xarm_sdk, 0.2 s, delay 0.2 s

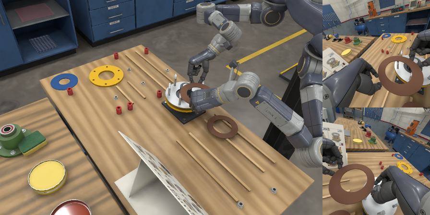R 454 57 203, 7 37 -93, 99 -10 4, 7, tips 13 31 125, 15 62 126, 6 44 74, -10 40 66, -20 34 61. L 471 207 203, -2 -37 -93, -99 14 -3, 6, tips 14 -32 124, 15 -62 125, 6 -44 74, -10 -40 66, -19 -34 60. Base. Camera 696 921 896, -8 -71 -70, -100 8 4
right.set_servo_cartesian([454.3, 56.8, 202.9, 177.8, -21.8, 85.3])
right.set_gripper_position(60)
right.move_thumb(13.4, 31.3, 124.6)
right.move_index(15.2, 62.3, 125.7)
right.move_middle(6.4, 43.8, 74.3)
right.move_ring(-9.7, 39.8, 65.8)
right.move_little(-19.6, 34.3, 60.9)
left.set_servo_cartesian([470.9, 206.7, 203.1, -178.1, -21.6, -99.0])
left.set_gripper_position(52)
left.move_thumb(14.1, -32.2, 124.4)
left.move_index(15.3, -62.3, 125.3)
left.move_middle(6.2, -43.8, 74.1)
left.move_ring(-9.8, -39.8, 66.1)
left.move_little(-19.4, -34.3, 60.4)
base.move(0.0, 0.0, 0.0)

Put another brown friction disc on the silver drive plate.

right.set_servo_cartesian([480.4, -27.8, 206.0, 177.8, -22.3, 92.7])
right.set_gripper_position(51)
right.move_thumb(15.5, 31.8, 123.8)
right.move_index(15.1, 62.2, 125.5)
right.move_middle(6.4, 43.7, 74.3)
right.move_ring(-9.8, 40.0, 65.3)
right.move_little(-19.1, 34.3, 60.9)
left.set_servo_cartesian([479.3, 112.8, 206.0, -177.8, -22.1, -93.0])
left.set_gripper_position(50)
left.move_thumb(15.4, -32.1, 125.0)
left.move_index(15.7, -61.6, 125.5)
left.move_middle(6.0, -43.7, 74.5)
left.move_ring(-9.9, -40.5, 66.1)
left.move_little(-18.7, -34.3, 60.2)
base.move(0.1, -0.1, 0.0)
